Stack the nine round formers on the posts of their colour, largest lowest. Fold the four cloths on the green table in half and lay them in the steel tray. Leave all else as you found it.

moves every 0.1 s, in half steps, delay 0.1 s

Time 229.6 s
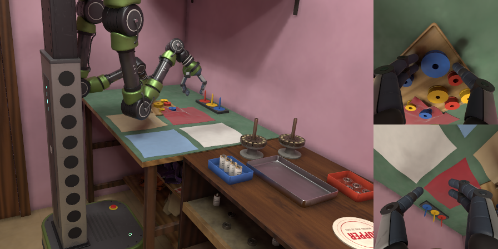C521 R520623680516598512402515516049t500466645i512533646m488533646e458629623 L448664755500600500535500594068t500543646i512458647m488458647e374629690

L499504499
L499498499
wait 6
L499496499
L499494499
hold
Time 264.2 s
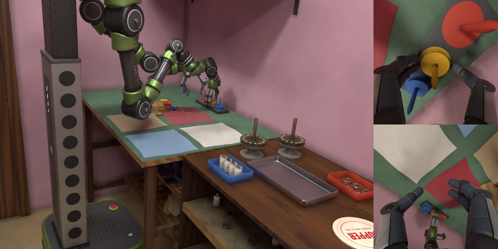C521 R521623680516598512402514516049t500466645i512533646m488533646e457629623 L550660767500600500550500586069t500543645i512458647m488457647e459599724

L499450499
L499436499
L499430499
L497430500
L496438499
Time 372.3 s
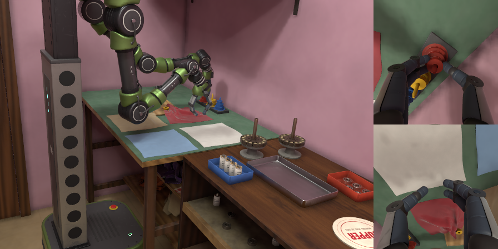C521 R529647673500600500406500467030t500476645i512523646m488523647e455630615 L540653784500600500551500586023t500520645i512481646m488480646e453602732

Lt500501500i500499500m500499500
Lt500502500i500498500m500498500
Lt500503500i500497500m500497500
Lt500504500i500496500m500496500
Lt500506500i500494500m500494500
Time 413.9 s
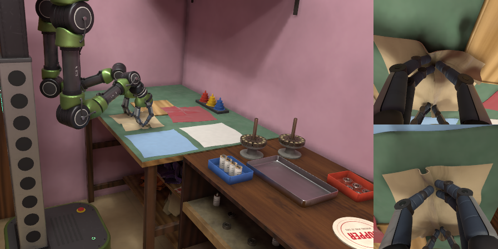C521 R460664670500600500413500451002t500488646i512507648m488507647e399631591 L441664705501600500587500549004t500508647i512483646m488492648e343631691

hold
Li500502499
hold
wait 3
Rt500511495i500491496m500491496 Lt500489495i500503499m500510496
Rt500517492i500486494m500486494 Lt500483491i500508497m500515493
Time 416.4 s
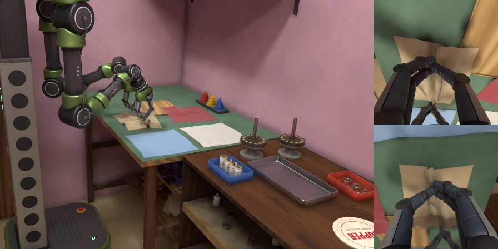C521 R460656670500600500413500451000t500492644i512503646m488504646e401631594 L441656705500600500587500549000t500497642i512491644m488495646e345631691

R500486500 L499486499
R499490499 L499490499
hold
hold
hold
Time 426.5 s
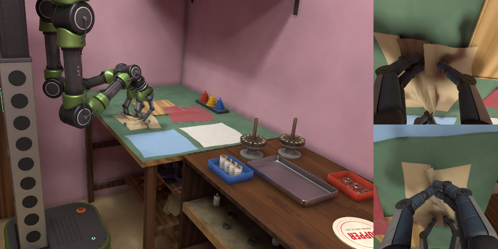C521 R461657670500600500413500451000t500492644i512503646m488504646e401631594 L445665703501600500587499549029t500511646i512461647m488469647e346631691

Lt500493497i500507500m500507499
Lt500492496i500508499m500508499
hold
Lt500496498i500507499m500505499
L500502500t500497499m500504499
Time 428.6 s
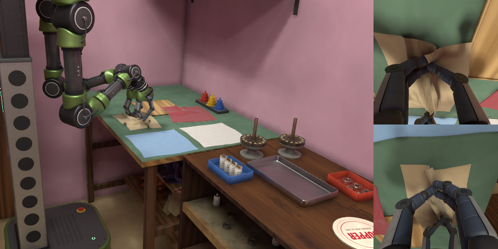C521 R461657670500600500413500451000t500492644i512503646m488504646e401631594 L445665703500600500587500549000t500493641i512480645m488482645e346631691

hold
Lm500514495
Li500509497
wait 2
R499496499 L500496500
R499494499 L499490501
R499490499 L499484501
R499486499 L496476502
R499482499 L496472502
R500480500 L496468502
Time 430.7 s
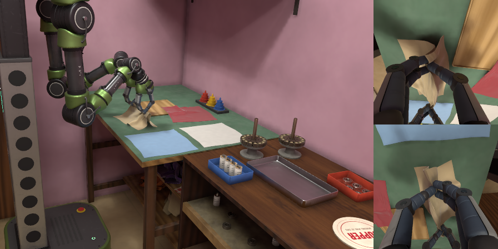C521 R461648670500600500413500451000t500492644i512503646m488504646e403631597 L443649705500600500587500549000t500493641i512480645m488483645e351631692

R499492499 L499486501
R499494499 L497490500
L497494500
hold
hold
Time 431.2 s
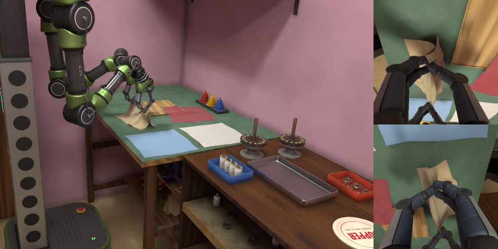C521 R461646670500600500413500451000t500492644i512503646m488504646e404631598 L443646705500600500587501549000t500493641i512480645m488483645e352631692

hold
hold
hold
R500492500 L499490499503500497500
R500482500503500497500 L499482499504500496500
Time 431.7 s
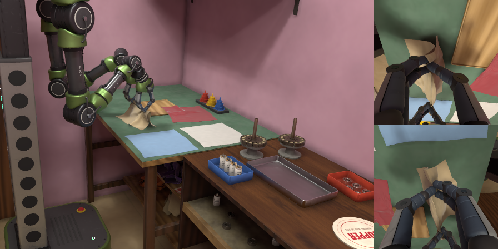C521 R461646670500600500413500451000t500492644i512503646m488504646e404631598 L443646705500600500587501549000t500493641i512480645m488483645e352631692

R500468500504500493500 L500470500504500493500
R501458501507500490500 L501458501505500491500
R506444505508500485500 L507444504508500485500
R513436509509500484500 L513434506510500482500
R523430513510500482500 L522430512512500481500
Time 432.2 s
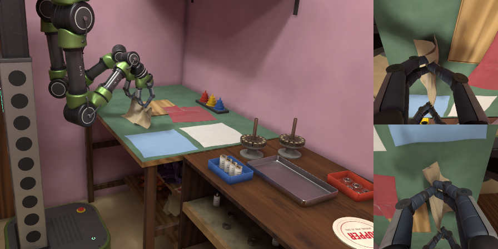C521 R462639670505600503413506451000t500492644i512503646m488504646e404631599 L444640706505600503587494549000t500493641i512480645m488483645e353631692

R531430517512500481500 L529430515512500481500
R538434521510500480500 L535432521512500481500
R541438523510500480500 L539438522512500481500
R538446523510500482500 L537444522510500482500
R535452521509500484500 L534452519509500484500
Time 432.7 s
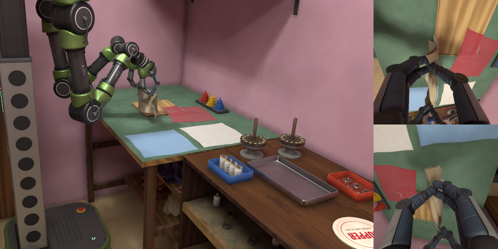C521 R469625674519598511415522452000t500492644i512503646m488504646e408631605 L451625710519597511585478548000t500493641i512480645m488483645e360631692

R529462515506500487500 L528462517508500485500
R523468513507500490500 L523468513506500487500
R516478509504500493500 L515478508
R510484507503500494500 L509484505503500494500
hold
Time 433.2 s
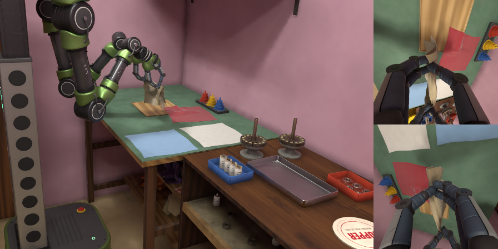C521 R476617678528595516418532453000t500492644i512503646m488504646e411630609 L457617713529594516582467546000t500493641i512480645m488483646e365630692

R500496500501500499500 L501494501
R499498499
hold
L499500499
hold
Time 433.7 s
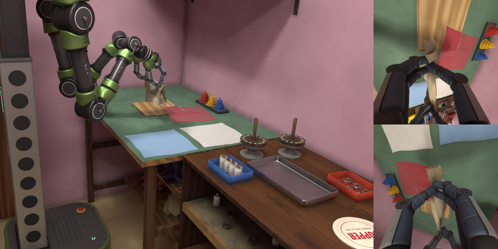C521 R477616679529594517418534453000t500492644i512503646m488504646e412629610 L458616714530594517582465546000t500493641i512480645m488483646e365630692

hold
hold
hold
hold
R504496501501500499500 L503496503
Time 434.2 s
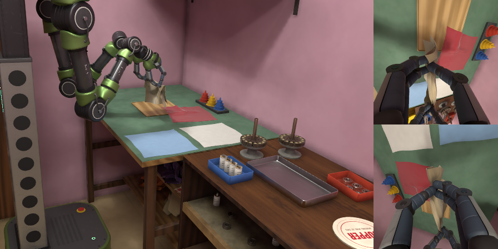C521 R477616679529594517418534453000t500492644i512503646m488504646e412630610 L458616714530594517582466546000t500493641i512480645m488483646e365630692

R509494505 L509492505501500499500
R518488510503500497500 L518488510
R526484516 L526486516503500497500
R536478519503500494500 L535480521504500496500
R544476523503500494500 L544476526503500494500
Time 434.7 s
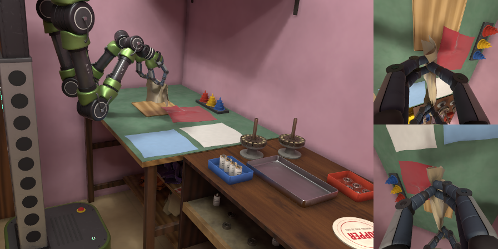C521 R480614681530594518419535454000t500492644i512503646m488504646e413629612 L462614716531593518581464546000t500493641i512480645m488483646e368629693

R548474527504502493500 L548474527503500494500
R548472527504502493500 L550472528503500494500
R544472526504500493500 L545474524505500494500
R539476522503500494500 L539476522
R532480518504500496500 L532480518504500496500
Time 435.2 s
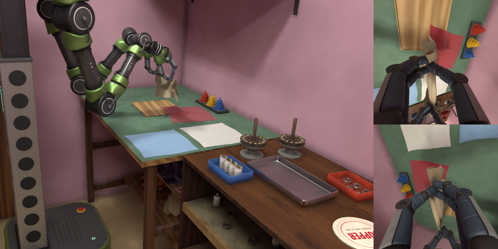C521 R491609687535592519420540455000t500493644i512503646m488504646e420626619 L472609722534592520580460545000t500493641i512480645m488483646e378626695

R528484514 L526484516501500496500
R518488510503500497500 L518490510501500496500
R513490506 L512492508
L506494503
hold
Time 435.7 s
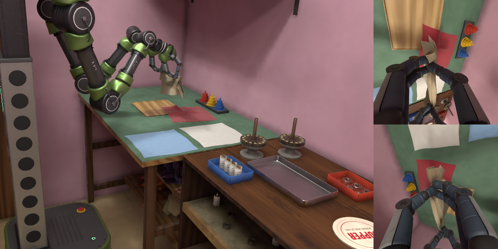C521 R496606689536591521421542456000t500493644i512503646m488504646e424624623 L477606725536591521579458545000t500493641i512480645m488483646e383624696

hold
hold
hold
hold
B500498500
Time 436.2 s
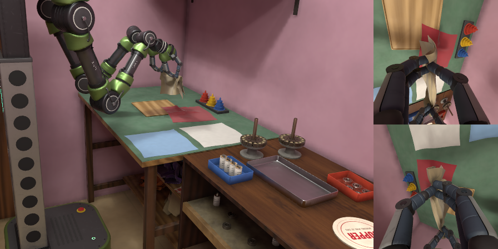C521 R496606689537591521421542456000t500493644i512503646m488504646e424624623 L478606725537591521579458545000t500493641i512480645m488483646e383624696

B500493500
B500487500
B500481500
B500475500
B500469500
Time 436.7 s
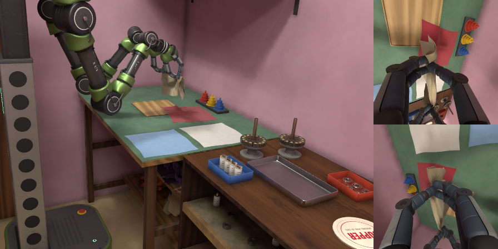C521 R499606685537591521421542456000t500493644i512503646m488504646e426624618 L481606720537591521579458545000t500493641i512480645m488483646e386624692

B500463500
B499458500
B499454500
B500449500
B500444500
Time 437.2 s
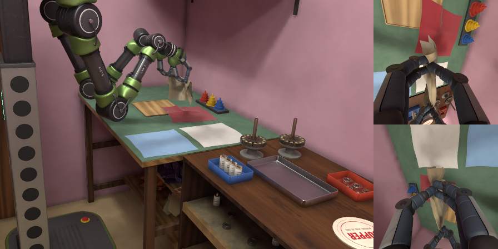C521 R508606668537591521421542456000t500493644i512503646m488504646e436624601 L490606703537591521579458545000t500493641i512480645m488483646e395624674

B500440500
B500437500
B500434500
B499431500
B499429500
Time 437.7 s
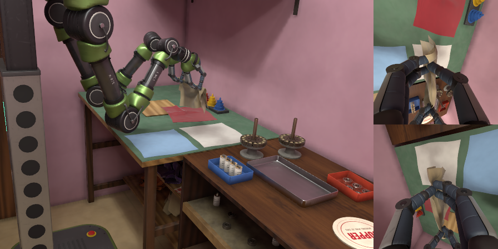C521 R524606640537591521421542456000t500493644i512503646m488504646e451624573 L505606675537591521579458545000t500493641i512480645m488483646e411624646

B499427500
B500426500
B500425500
B500424500
B499424500
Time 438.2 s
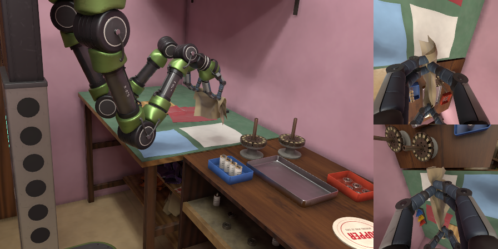C521 R542606605537591521421542456000t500493644i512503646m488504646e470624539 L524606641537591521579458545000t500493641i512480645m488483646e429624612

B499425500
B499427500
B500428500
B500430500
B500432500
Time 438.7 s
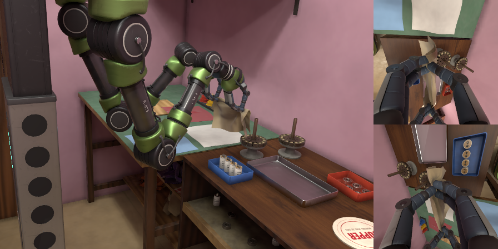C521 R563606567537591521421542456000t500493644i512503646m488504646e489624504 L545606602537591521579458545000t500493641i512480645m488483646e448624577

B500435500
B500439500
B499443500
B499447500
B500451500
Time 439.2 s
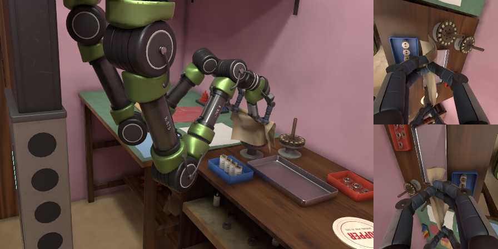C521 R579606538537591521421542456000t500493644i512503646m488504646e505624474 L561606573537591521579458545000t500493641i512480645m488483646e465624548

B500456500
B500461500
B500467500
B500473500
B499478500
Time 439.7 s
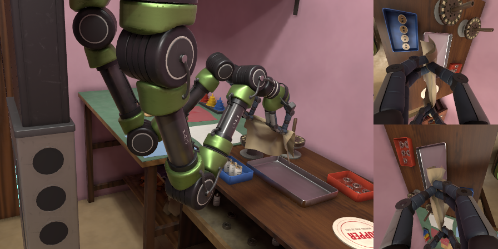C521 R590606520537591521421542456000t500493644i512503646m488504646e516624455 L571606555537591521579458545000t500493641i512480645m488483646e476624528

R495498503 B500484500
B500490500
hold
hold
hold
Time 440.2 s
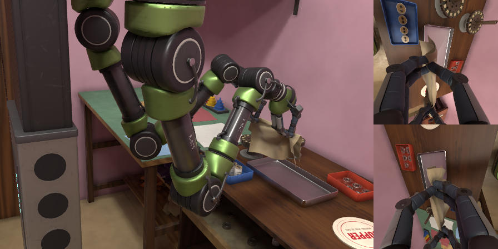C521 R592606514537591521421542456000t500493644i512503646m488504646e520624448 L574606550537591521579458545000t500493641i512480645m488483646e479624522

hold
hold
hold
hold
hold
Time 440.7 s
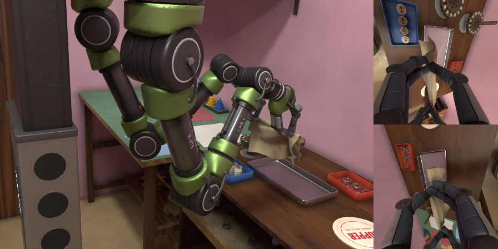C521 R592606515537591521421542456000t500493644i512503646m488504646e520624448 L574606550537591521579458545000t500493641i512480645m488483646e479624522

hold
hold
hold
hold
hold
R503500503 L503500503
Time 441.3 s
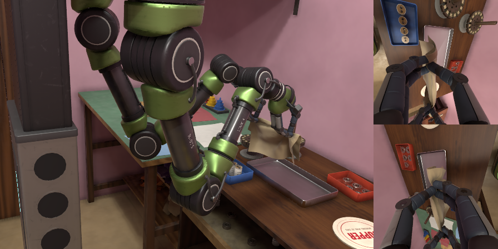C521 R592606515537591521421542456000t500493644i512503646m488504646e520624448 L574606550537591521579458545000t500493641i512480645m488483646e479624522

R510500507 L512500508
R523502513 L523502513
R532504518501500499500 L534504519501500499500
R545506524 L544506526
R553508528 L553508531
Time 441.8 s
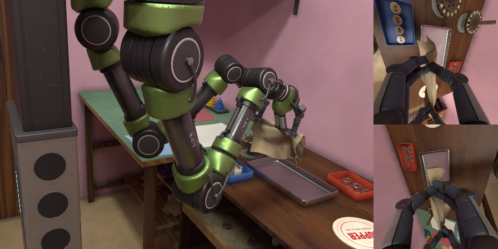C521 R596607517537590521421543456000t500493644i512503646m488504646e522623449 L578607553537590521579457544000t500493641i512480645m488483646e481623523

R560510532501500499500 L560510535500500497500
R564510536 L566510538501500496500
R566512538501500496500 L567510539
R566512538 L569510540
R566516538 L567514539503500497500
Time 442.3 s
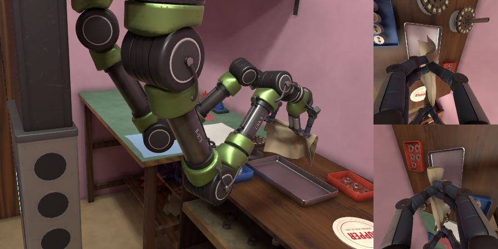C521 R610609525538590521422544456000t500493644i512503646m488504646e528620454 L592609561538590522578456544000t500493641i512480645m488483646e489619526

R564520536503500497500 L566520538
R563526535 L564528536
R560532535503500497500 L561532536501500496500
R555538531503500497500 L557536532
R553540528 L553540531501500496500
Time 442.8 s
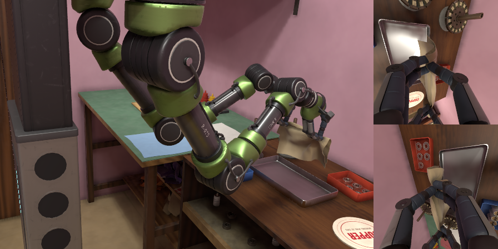C521 R624615533539589522422545456000t500493644i512503646m488504646e535615458 L607615569539589522578455544000t500493641i512480645m488483646e497614530

R545536524503500497500 L545536527
R539532522 L540534525
R531528517 L532526518
R525522514500500497500 L525522514501500499500
R518516510 L518516510
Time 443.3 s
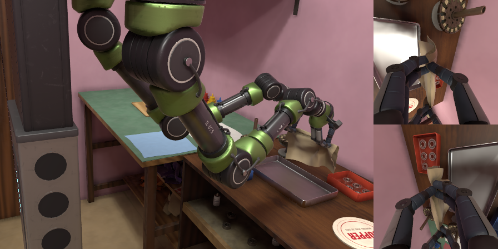C521 R634623538540589523423546457000t500493644i512503646m488504646e539611461 L617623574540589523577454544000t500493641i512480645m488483646e501610532

R510510507 L513510506
R506502503501500499500
hold
hold
hold
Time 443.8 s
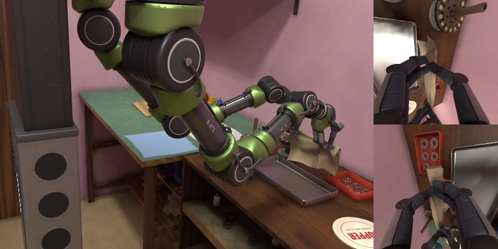C521 R636625540541588523423547457000t500493644i512503646m488504646e540610462 L619625576540588523577453544000t500493641i512480645m488483646e503609533

hold
hold
hold
hold
R494506497 L496504499
R493514496499500501500 L493512496499500501500
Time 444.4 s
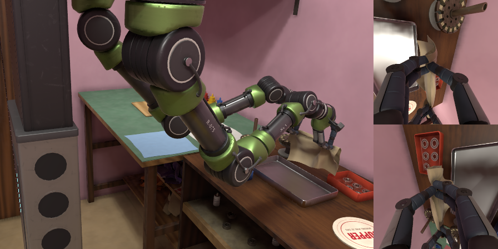C521 R636625540541588523423547457000t500493644i512503646m488504646e540610462 L619625576540588523577453544000t500493641i512480645m488483646e503609533

R488522495499500504500 L488522495497500503500
R488526495497500506500 L487528494496500504500
R485530492496500507500 L484530494497500506500
R484530491 L483530492497500506500
R481530491497500506500 L480528490497500506500
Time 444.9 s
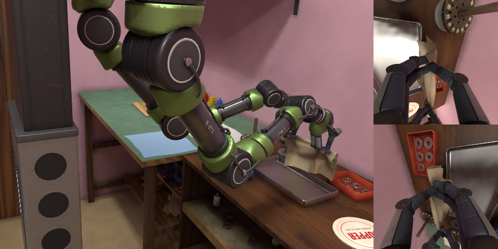C521 R634630539538590522422544456000t500493644i512503646m488504646e539611461 L617630575538590522578456545000t500493641i512480645m488483646e501610533

R480528490497500506500 L479526487497500506500
R478524488496500507500 L477524487497500506500
R477524487496500507500 L477524487496500504500
R475524486495500506500 L477522487496500504500
R474522484496500504500 L475522486496500507500
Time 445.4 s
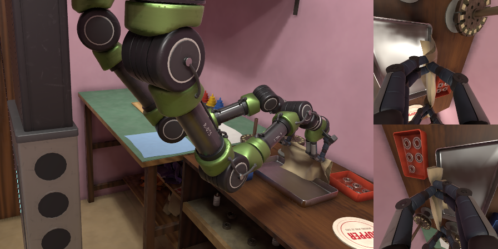C521 R630636537534592519420539455000t500493644i512503646m488504646e537613459 L612636572534592519580461546000t500493641i512480645m488483646e498613531

R474520484496498504500 L474522484496500507500
R474522484497500506500 L474522484497500506500
R475522486497500506500 L475522486497500506500
R475522486497500506500 L475522486497500506500
R475522486496500507500 L475520486496500504500
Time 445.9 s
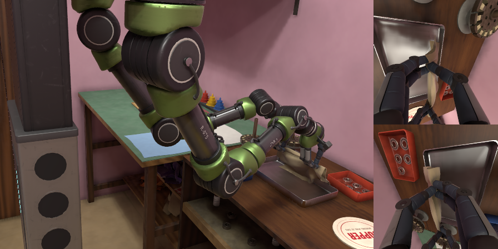C521 R625641534530594517418535454000t500493644i512503646m488504646e534616457 L608641570530594517581465546000t500493641i512480645m488483646e495615530

R474522484496500507500 L474522484496500504500
R475520486497500506500 L472522486496500504500
R475520486497500506500 L475522486496500507500
R474522484497500506500 L475522486496500507500
R474522484495500506500 L475522486497500506500
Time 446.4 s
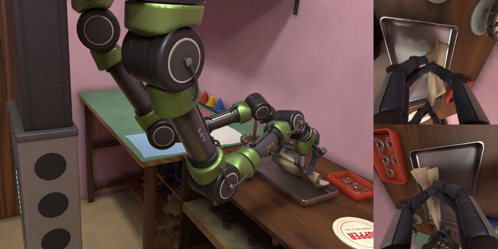C521 R619646530526595515417530453000t500493644i512503646m488504646e531618454 L602646566526595515583470547000t500493641i512480645m488483646e491618529

R474522484495500506500 L474522484497500506500
R475522486496500504500 L474520484497500506500
R475522486497500506500 L474520484497500506500
R475520486497500506500 L475522486496500504500
R475520486497500506500 L475520486496500504500
